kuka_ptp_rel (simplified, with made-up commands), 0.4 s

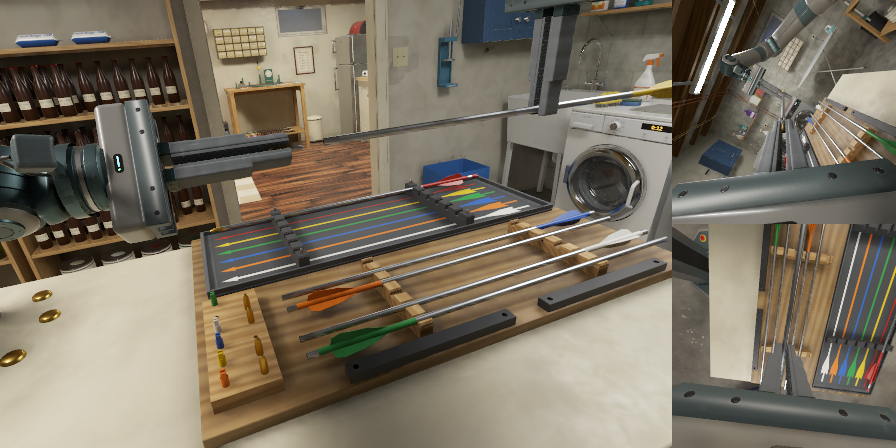R joints 131 63 -108 108 -67 102 -33, 503 -399 284, 0 0 -100, 98 -22 0, 8. L joints 118 25 -144 96 53 63 172, 582 -34 279, -21 -98 0, -60 14 -79, 7. Torso joints 711. Base. Camera 202 128 373, 78 -47 -42, -54 -84 -7

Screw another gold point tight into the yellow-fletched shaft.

R: GRIP(0.0)
L: PTP_REL {A1 -0.33, A2 -1.23, A3 1.42, A4 0.49, A5 1.20, A6 -1.83, A7 -0.54}
L: GRIP(0.5)
